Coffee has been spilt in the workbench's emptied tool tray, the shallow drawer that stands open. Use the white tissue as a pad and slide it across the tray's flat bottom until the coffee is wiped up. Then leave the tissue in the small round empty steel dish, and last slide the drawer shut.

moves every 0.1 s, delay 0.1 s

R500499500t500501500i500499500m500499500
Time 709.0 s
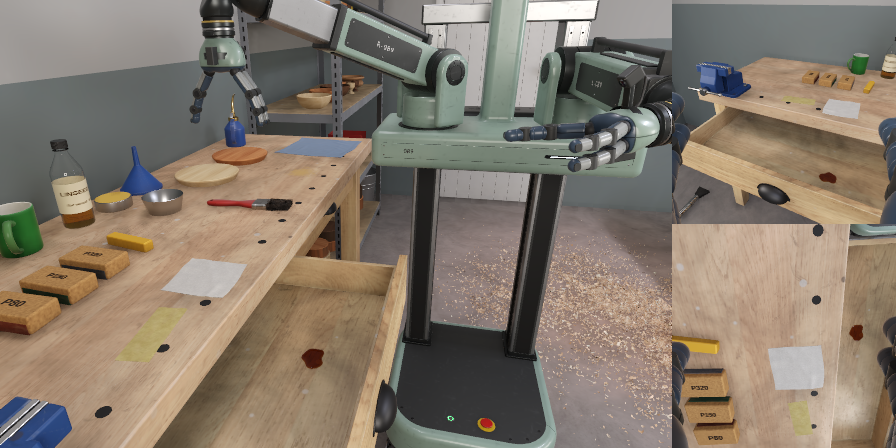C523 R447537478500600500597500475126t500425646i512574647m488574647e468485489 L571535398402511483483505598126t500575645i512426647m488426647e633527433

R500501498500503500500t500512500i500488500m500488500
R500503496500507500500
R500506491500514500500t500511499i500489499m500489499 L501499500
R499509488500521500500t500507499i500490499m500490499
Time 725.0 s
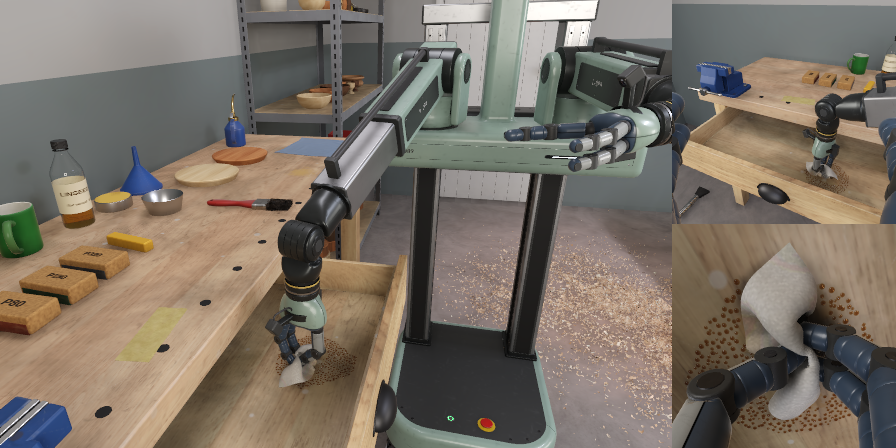C523 R483638413496600501418496557000t500506641i512516644m488515645e498567434 L571535398402511483483505598126t500575645i512426647m488426647e633527433

R466504484504500519500
R467503495505500522500
R471503507505499524500
R477503516505499524500
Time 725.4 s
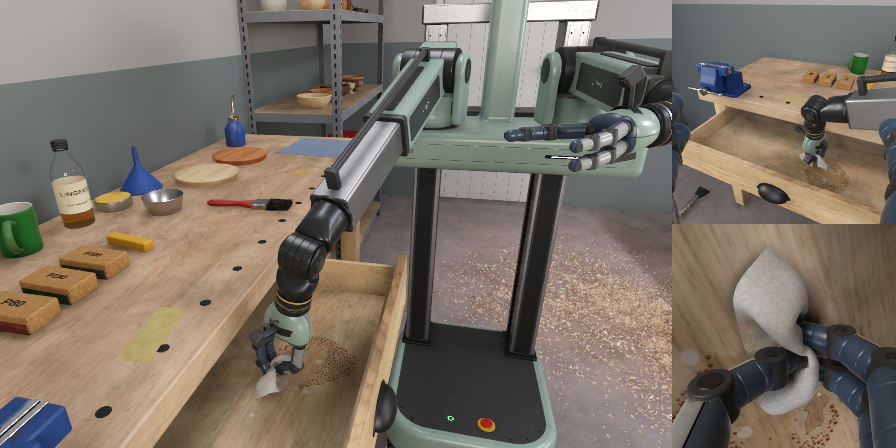C523 R472638409475597507421475556000t500506641i512516644m488515645e498570425 L571535398402511483483505598126t500575645i512426647m488426647e633527433

R483502527505500523500
R489502534505500521500
R496501540504500516500
R503501543
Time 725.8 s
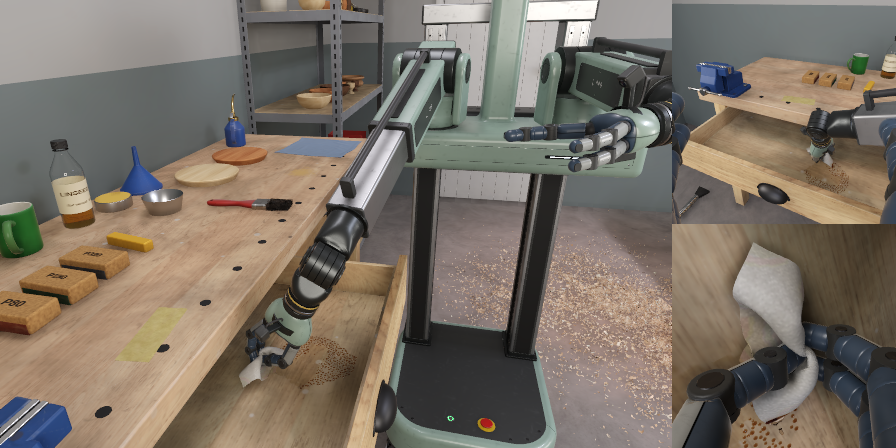C523 R466639417451586512430453553000t500506641i512516644m488515645e505575429 L571535398402511483483505598126t500575645i512426647m488426647e633527433

R509500544501500502500 L500499500
R514500543499500495500
R520500539497500489500
R525500535496500483500
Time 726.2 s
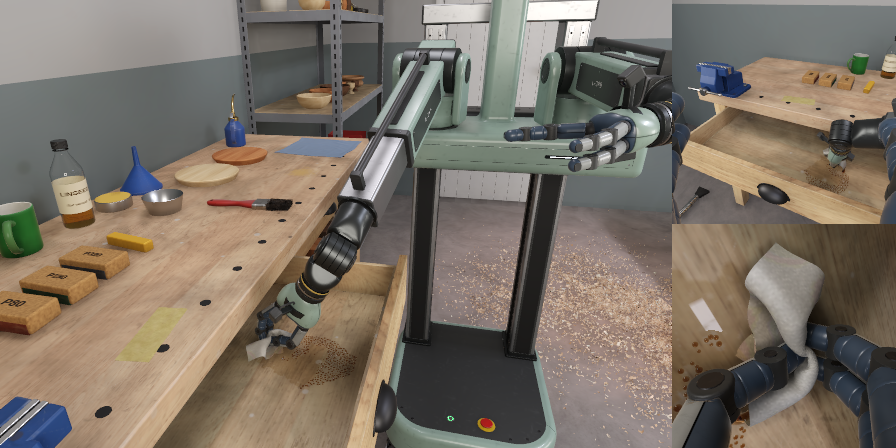C523 R469639432450586512430452553000t500506641i512516644m488515645e510576442 L571535398402511483483505598126t500575645i512426647m488426647e633527433

R528501529495500479500
R530501523495500477500
R533502517494500476500
R536502511494500476500
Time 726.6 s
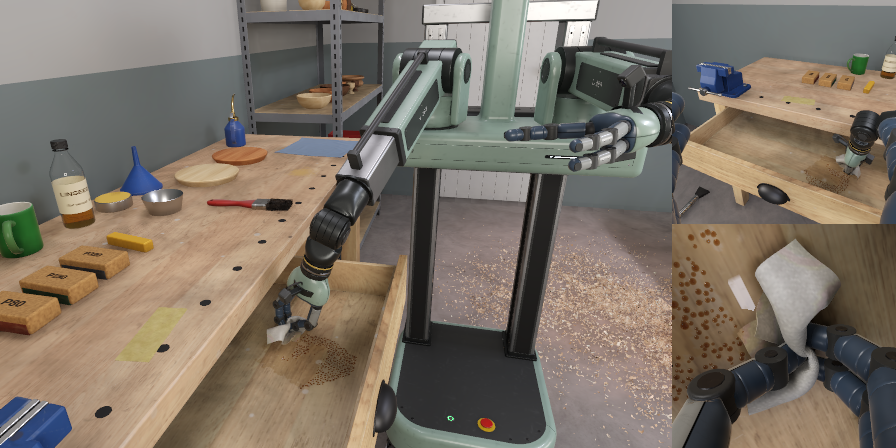C523 R479638441470595507422471555000t500507641i512516644m488516645e509570455 L571535398402510483483505598126t500575645i512426647m488426647e633527433

R539502502494501476500
R540502494495501478500
R539503484495501481500
R537502477495500484500
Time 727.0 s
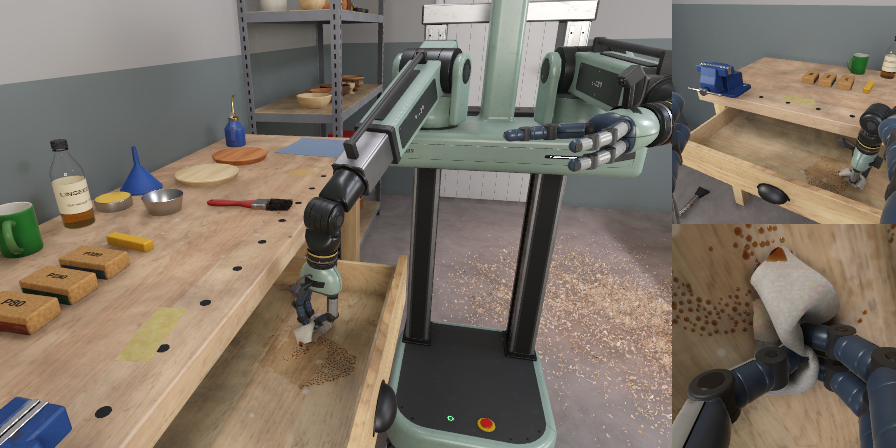C523 R492638442495600502418495556000t500507641i512516644m488516645e507566460 L571535398402511483483505598126t500575645i512426647m488426647e633527433

R532502469496500485500i500484494
R526502463496500485500
R518502458496500486500
R511502455497500488500
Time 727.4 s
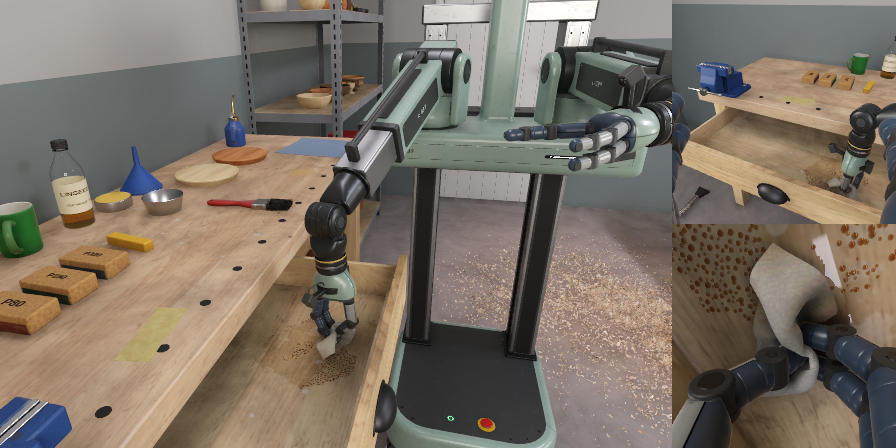C523 R502637432511599497418511556000t500507641i512516644m488516645e507566454 L571535398402510483483505598126t500575645i512426647m488426647e633527433

R504502454498500491500
R499502453
R492502454
R486502455500499501500
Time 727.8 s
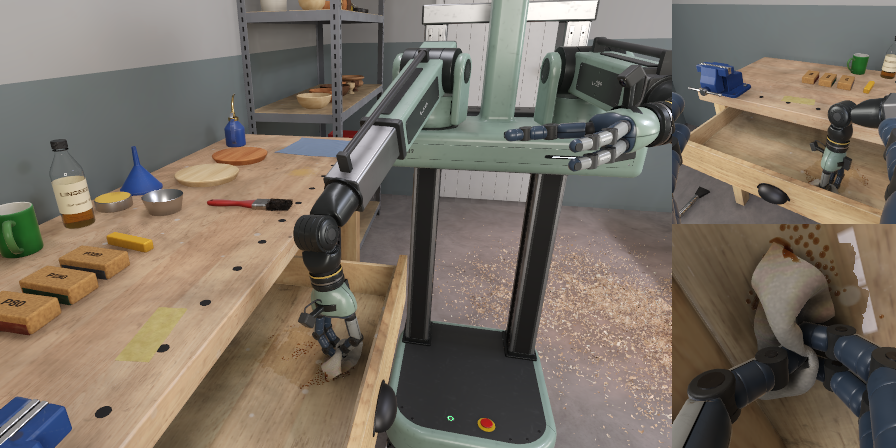C523 R503637418520598495420519556000t500507641i512516644m488516645e503567442 L571535398402511483483505598126t500575645i512426647m488426647e633527433

R479503459500499504500
R474503462501500508500
R469503467502500511500
R465502473503500514500
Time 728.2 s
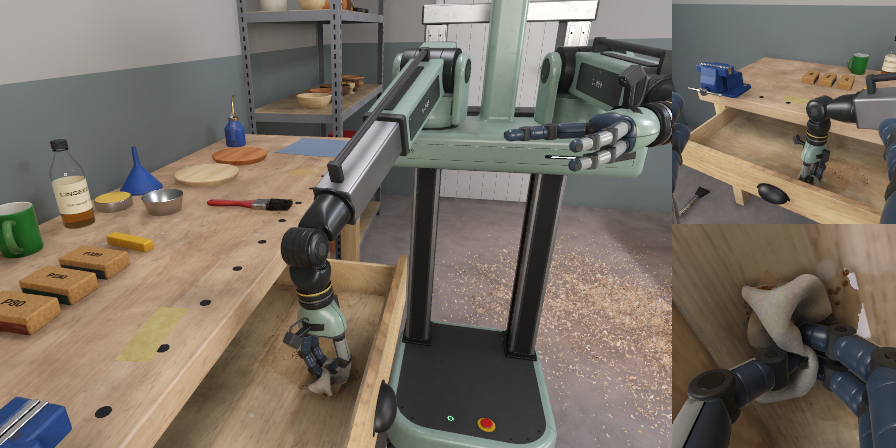C523 R496637405514599496418514556000t500507641i512515644m488515645e499568429 L571535398402510483483505598126t500575645i512426647m488426647e633527433

R461502482503500514500
R459502491503500513500
R458502502504500515500
R460502511505500519500
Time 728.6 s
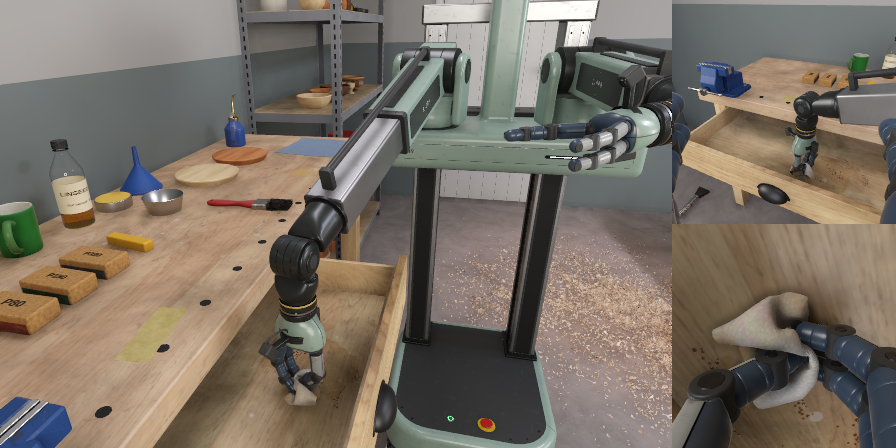C523 R484638399499600500418499557000t500507641i512515644m488515645e496568420 L571535398402511483483505598126t500575645i512426647m488426647e633527433

R465502520505500522500
R471502527505500523500
R478502534505500523500
R485503538506500522500
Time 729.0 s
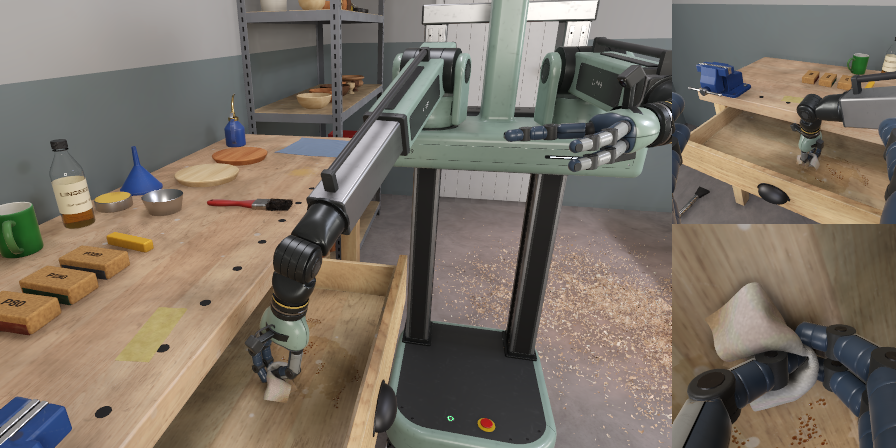C523 R472638406476597506421476556000t500507641i512515644m488515645e497570422 L571535398402511483483505598126t500575645i512426647m488426647e633527433

R492502542505500518500
R499501543503499513500
R506501544501500506500
R512501542500500499500
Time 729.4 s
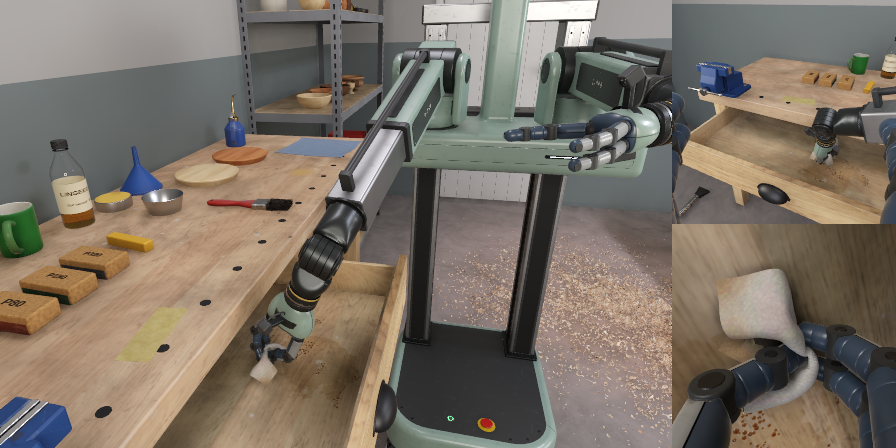C523 R469638420457590510426459554000t500507641i512515644m488515645e504573433 L571535398402511483483505598126t500575645i512426647m488426647e633527433

R519500538498500491500
R524500534497500484500
R530500527496500480500
R533501520495500477500m500480492
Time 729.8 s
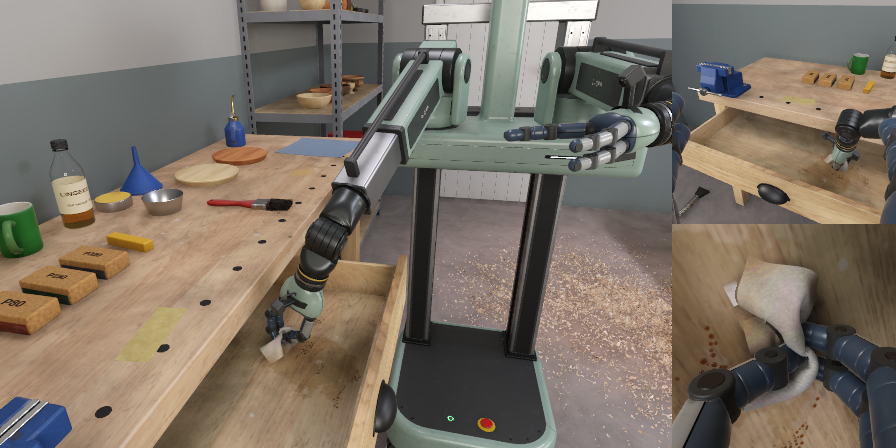C523 R475638433467594508423468555000t500507641i512515644m488515645e507571446 L571535398402510483483505598126t500575645i512426647m488426647e633527433

R536501509494500476500
R538502499494500476500
R537502486495500481500
R534503475496500486500
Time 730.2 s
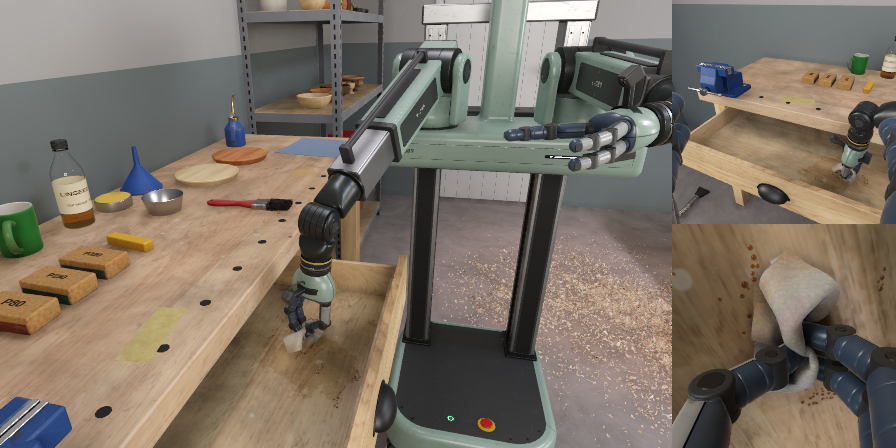C523 R487638436492600502418492556000t500507641i512516644m488516645e505567454 L571535398402510483483505598126t500575645i512426647m488426647e633527433

R526503466497500489500
R517502459497500490500
R505502456
R495502455499500497500
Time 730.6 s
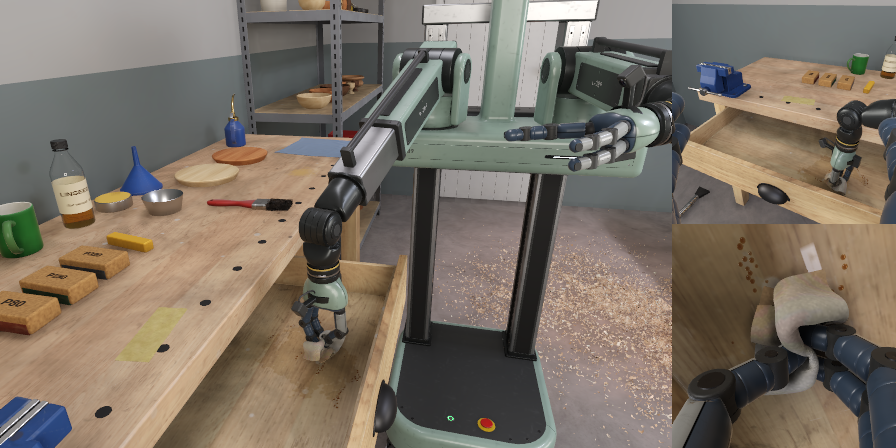C523 R496637425504600499417504556000t500507641i512516645m488515645e505567447 L571535398402510483483505598126t500575645i512426647m488426647e633527433

R484503459500500502500
R475503465501500506500
R467502478502500509500
R463502491502500511500
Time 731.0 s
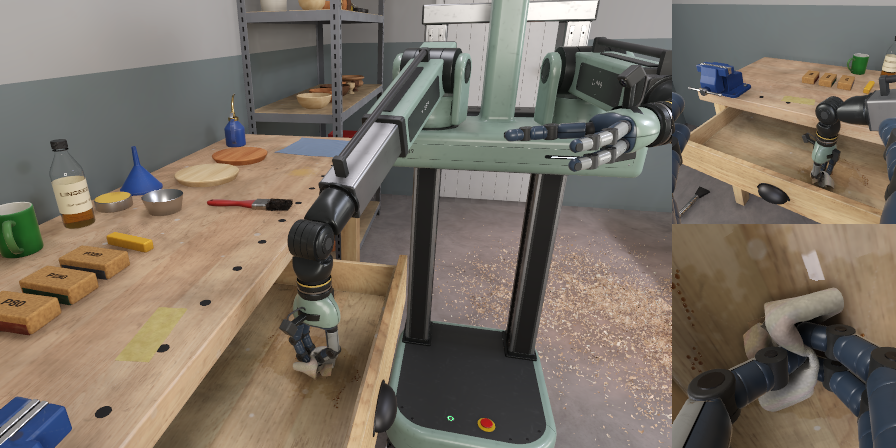C523 R491637413502600500417501556000t500507641i512515645m488515645e501567435 L571535398402510483483505598126t500575645i512426647m488426647e633527433

R465502509503500513500
R474502524503500514500
R488501533
R502501534500500504500
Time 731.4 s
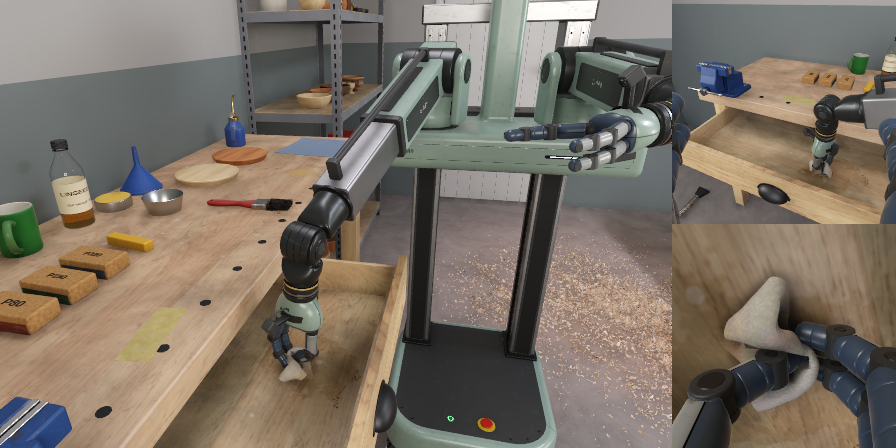C523 R480638416488599503418488556000t500507641i512515645m488515645e499568433 L571535398402511483483505598126t500575645i512426647m488426647e633527433

R511501526499500497500
R516501516498500493500
R512501508
R507501503
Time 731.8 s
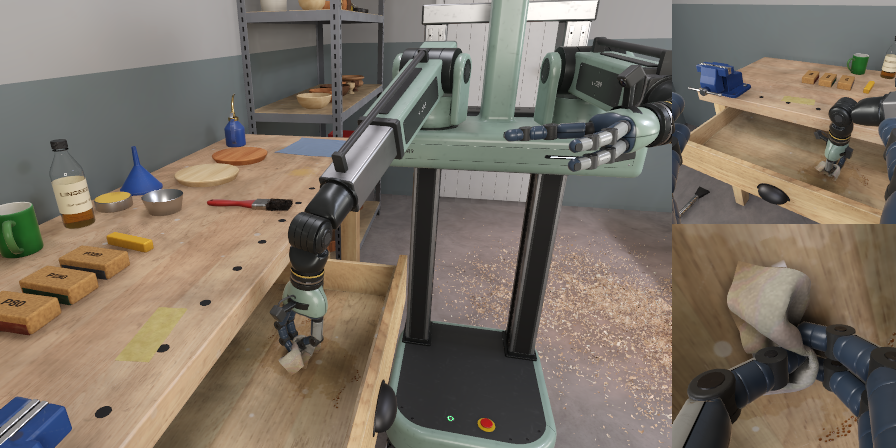C523 R483638425490599502418491556000t500507641i512515645m488515645e501567442 L571535398402511483483505598126t500575645i512426647m488426647e633527433

hold
R501501500500500499500
hold
hold
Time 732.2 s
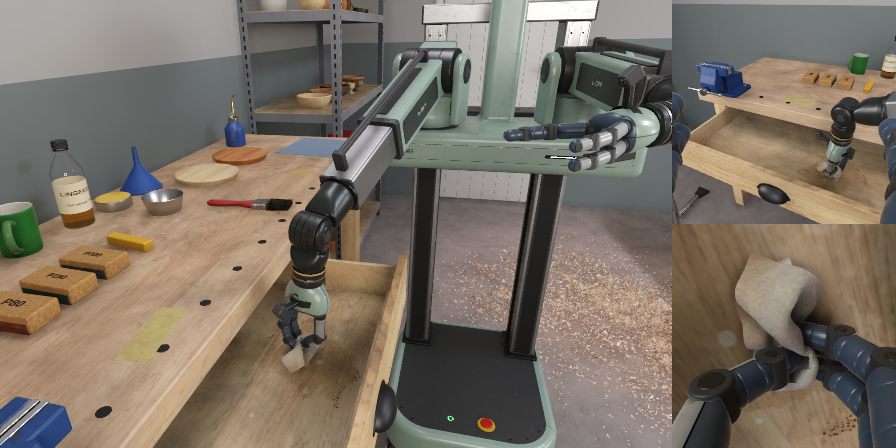C523 R484638425492600502418492556000t500507641i512515645m488515645e501567444 L571535398402511483483505598126t500575645i512426647m488426647e633527433

R496502500501500502500
R489502500502500507500
R481502501503500513500
R474503502504500518500
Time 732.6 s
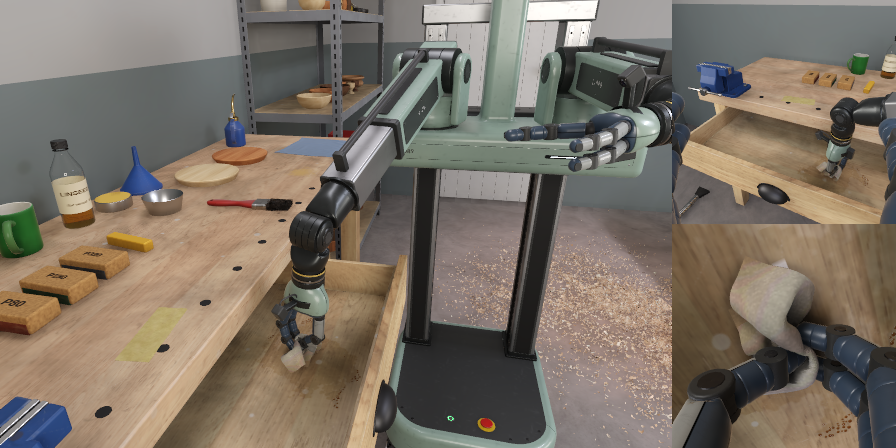C523 R482638425488599503418488556000t500507641i512515645m488515645e502567443 L571535398402510483483505598126t500575645i512426647m488426647e633527433

R472503502505500522500
R473503503506500523500
R476503505506500524500
R478502509506500524500
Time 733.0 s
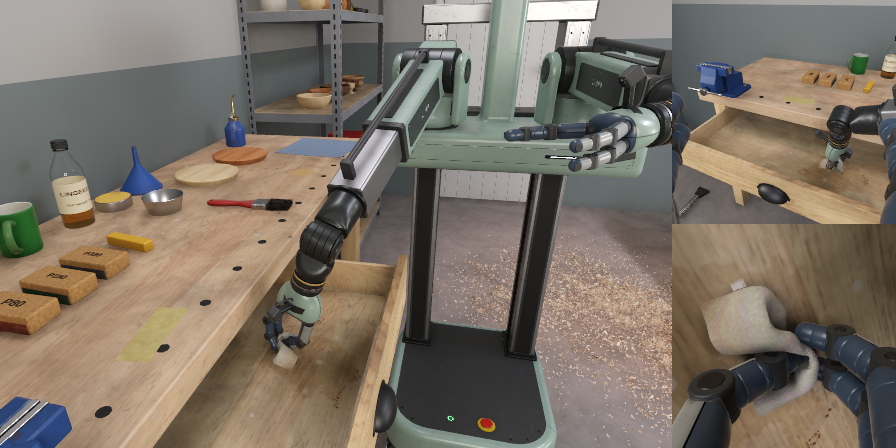C523 R473638427465593509424466555000t500507641i512515645m488515646e505570441 L571535398402511483483505598126t500575645i512426647m488426647e633527433

R481501513506499525500
R483500517506499525500
R489500522505499522500
R496501529503500515500t500518487
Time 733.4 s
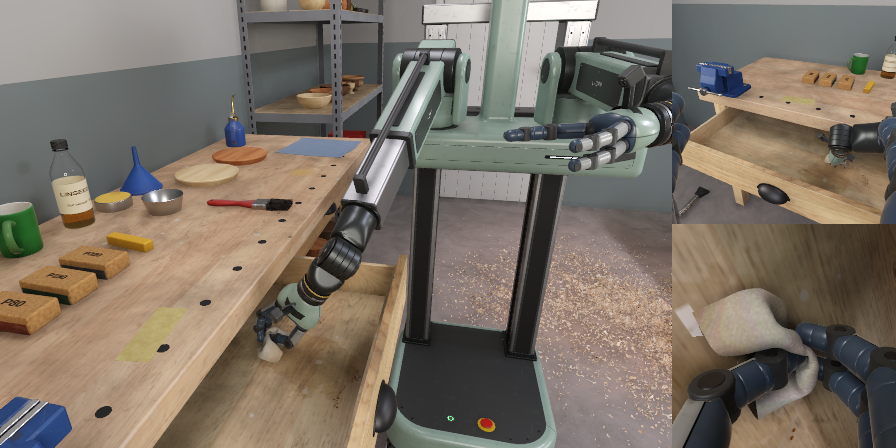C523 R466639432440579515437442551000t500506641i512515645m488515646e511577442 L571535398402511483483505598126t500575645i512426647m488426647e633527433

R504501534501500507500
R511502537499500498500
R517503536498500490500
R522503533496500484500
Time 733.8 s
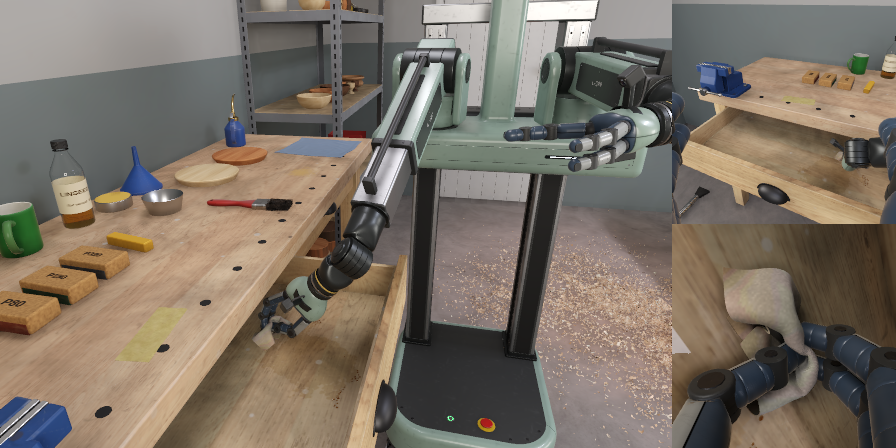C523 R467639443435574516440438551000t500506641i512515645m488515646e516581451 L571535398402511483483505598126t500575645i512426647m488426647e633527433

R525503529495500479500
R526502526495501477500t500517488
R527502521494501476500t500513491i500487495m500483493
R528502515494501475500t500512492i500488496m500484494
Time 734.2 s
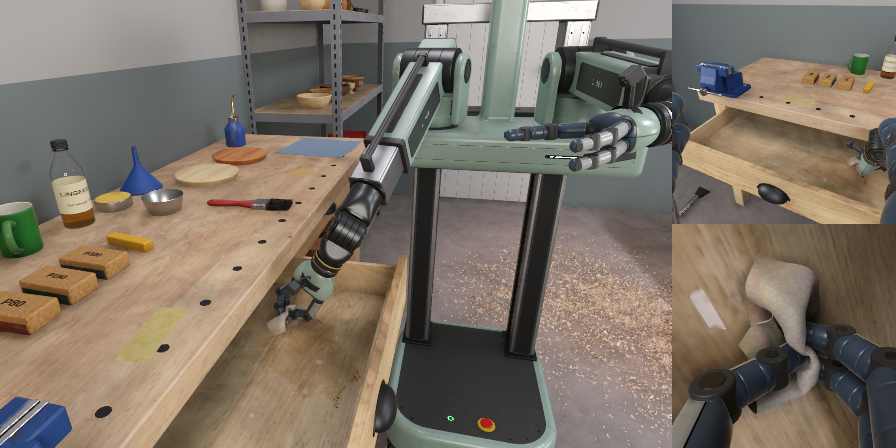C523 R476639453453588511428455553000t500507641i512516645m488516646e516573463 L571535398402510483483505598126t500575645i512426647m488426647e633527433

R530502508493501475500t500513492m500483494
R531503500493501475500t500513491i500487495m500482493
R532503492493504475500t500514491i500486495m500481493
R532503483493508476500t500514490
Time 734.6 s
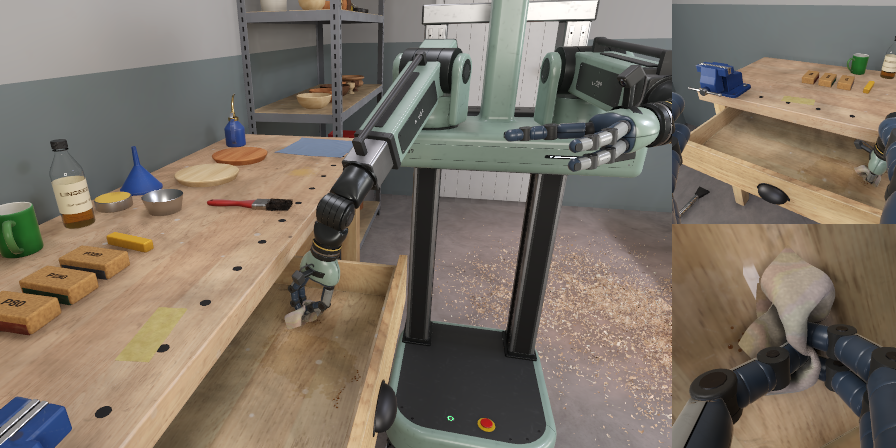C523 R486638455478597506420479556000t500508641i512516645m488517646e512567469 L571535398402510483483505598126t500575645i512426647m488426647e633527433

R530503475493512480500t500515489i500485494m500480492
R528503469494515487500i500484494m500479492
R525503467496518490500t500516489i500483494
R522502467497520490500t500516488
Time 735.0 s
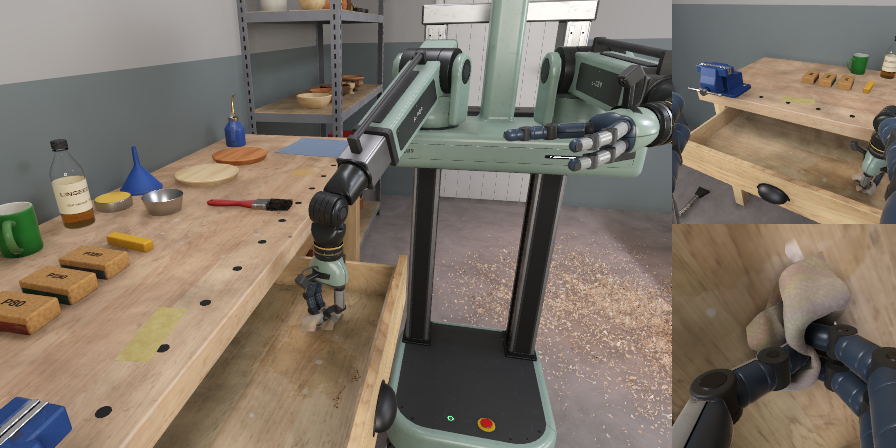C523 R496637448498600501426498567000t500508641i512517645m488516646e509565466 L571535398402511483483505598126t500575645i512426647m488426647e633527433

R519502468498522489500
R517502469498522489500i500483493m500479491
R516502468499523491500
R517502468500523494500
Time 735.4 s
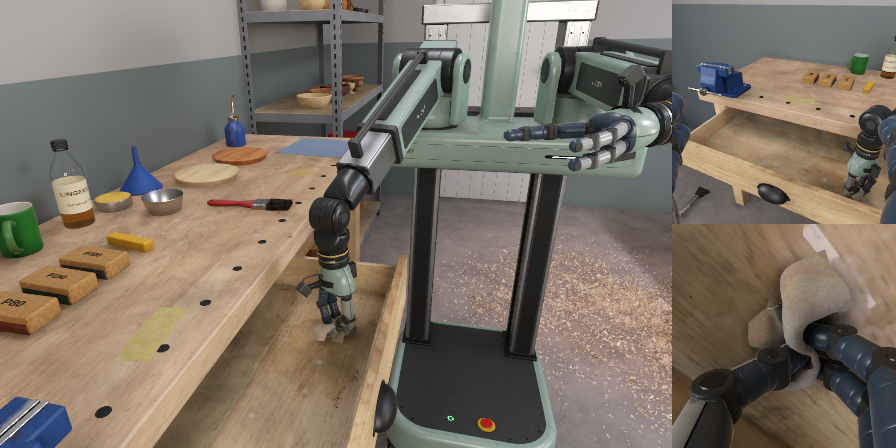C523 R502637438508600498446506584000t500508641i512517645m488516646e509565459 L571535398402511483483505598126t500575645i512426647m488426647e633527433

R516502466501524497500
R514502466502524498500
R511502464502524498500
R507502462502522498500
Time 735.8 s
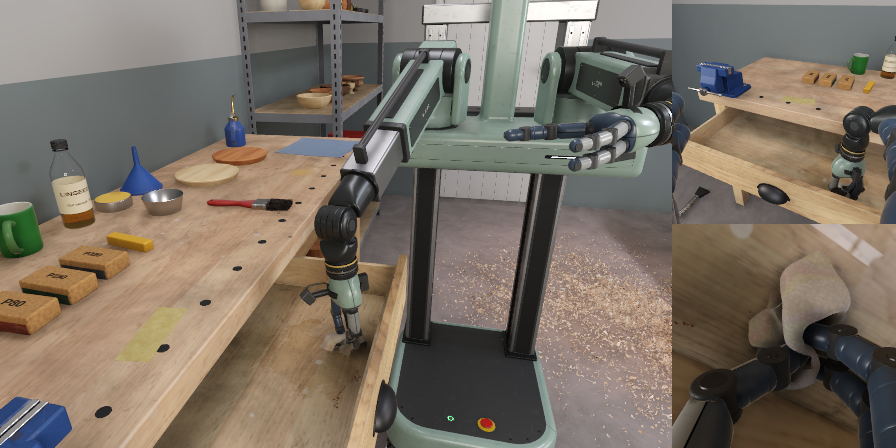C523 R507637428511599497471506595000t500508641i512517645m488516646e511566450 L571535398402511483483505598126t500575645i512426647m488426647e633527433

R503502460501517499500
R498501458500511499500
R494501457
R491501457
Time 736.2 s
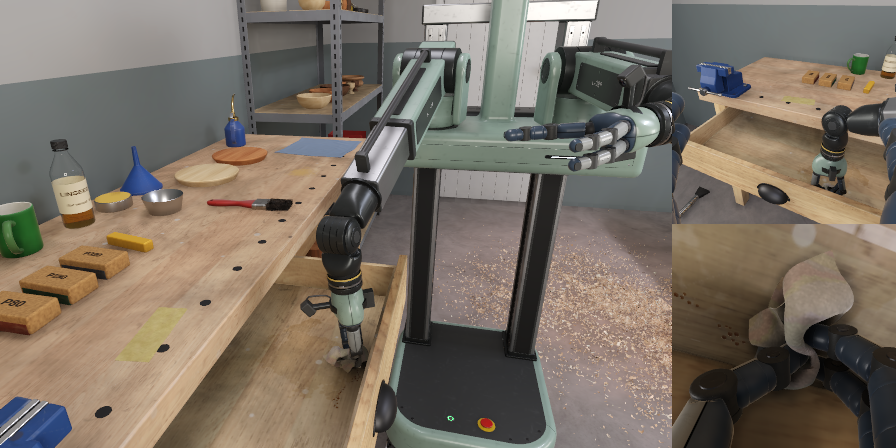C523 R508637415511599497489504599000t500508641i512517645m488516646e511567439 L571535398402511483483505598126t500575645i512426647m488426647e633527433

R490501457
R490501457
R489501457
R488502458
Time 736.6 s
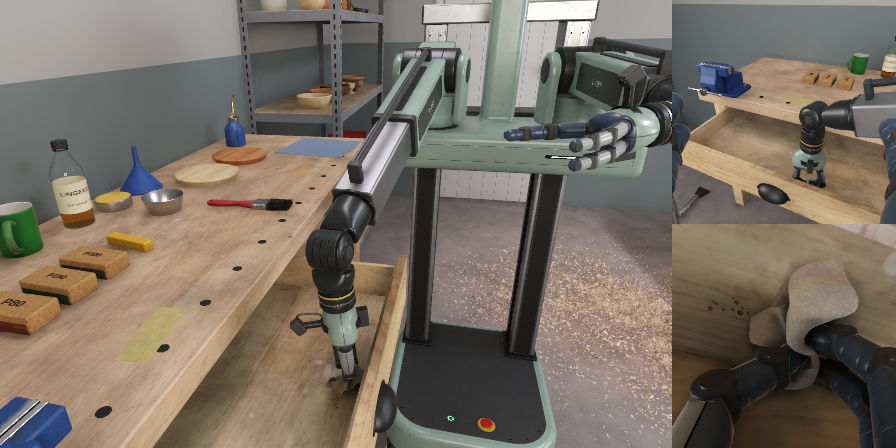C523 R504637401511599497490504599000t500508641i512517645m488516646e508567426 L571535398402511483483505598126t500575645i512426647m488426647e633527433

R483502464
R475502474500500500500
R469502489500500501500
R469501506500500503500
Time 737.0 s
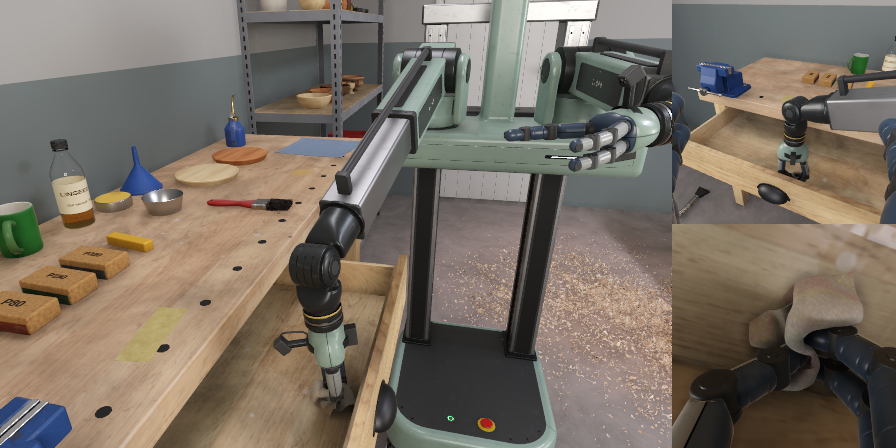C523 R498637391511599498490504599000t500508641i512517645m488516646e502568414 L571535398402511483483505598126t500575645i512426647m488426647e633527433

R474501517500500504500
R480502521501500506500
R487502517501500505500
R493501510501500504500
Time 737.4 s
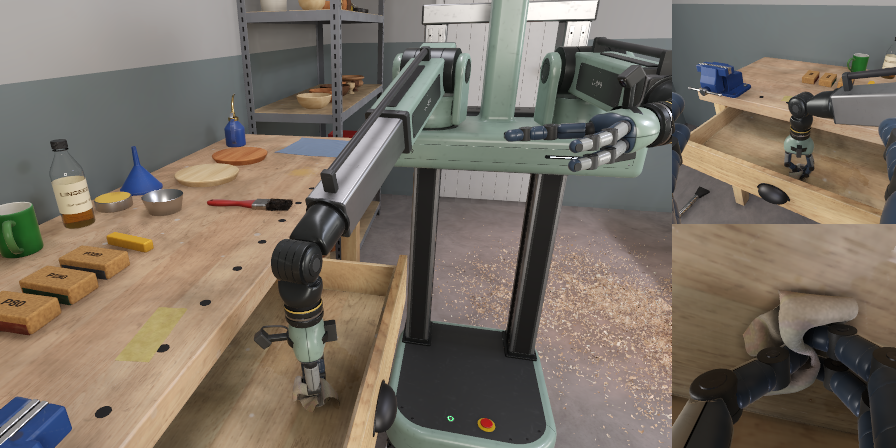C523 R490637396507600498490503599000t500508641i512516645m488516646e497568417 L571535398402511483483505598126t500575645i512426647m488426647e633527433

R497501504
hold
hold
R501501499
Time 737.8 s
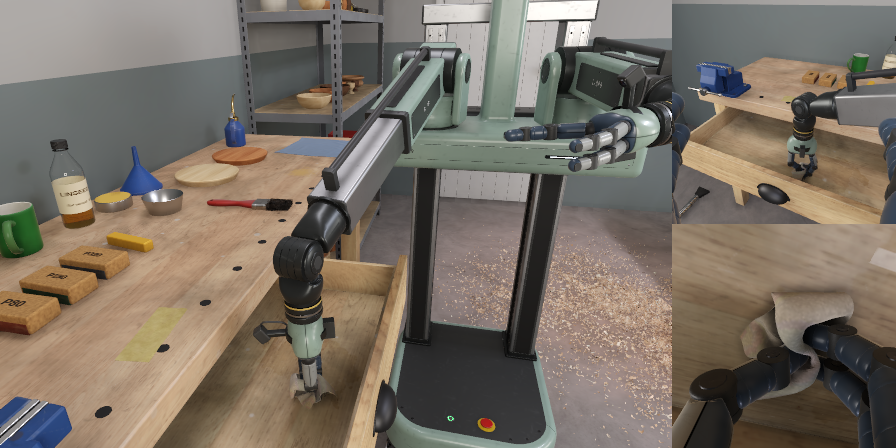C523 R489637397504600499490502600000t500508641i512516645m488516646e497568419 L571535398402511483483505598126t500575645i512426647m488426647e633527433

R506501496499500496500
R513501493498500493500
R521501489498500493500
R528501488499500495500
